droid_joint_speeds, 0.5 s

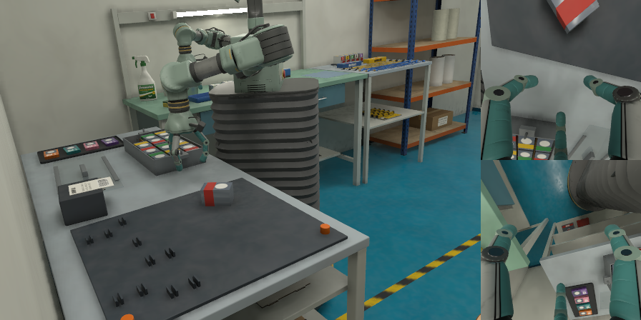R joints 100 48 -82 126 -117 121 133, 384 -203 199, 0 0 -100, 10 100 0, 142, tips 0 -82 147, 71 41 147, -71 41 147. L joints 65 118 -78 124 -112 89 65, 182 556 100, 0 0 -100, 9 100 0, 81, tips 0 49 147, 42 -24 146, -42 -24 146. Torso joints 314. Base. Camera -182 1588 478, 18 -92 -34, -98 -16 -8

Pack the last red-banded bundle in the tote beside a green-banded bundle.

[-0.01, 0.00, 0.00, 0.00, 0.00, -0.01, 0.00, 0.00, 0.000, 0.000, 0.000, 0.000, 0.000, 0.000, 0.000, 0.000, 0.000, 0.10, 0.29, -0.31, -0.33, 0.15, -0.15, -0.40, 0.43, 0.000, 0.000, 0.000, 0.000, 0.000, 0.000, 0.000, 0.000, 0.000, 0.003, 0.000, 0.000, 0.000]
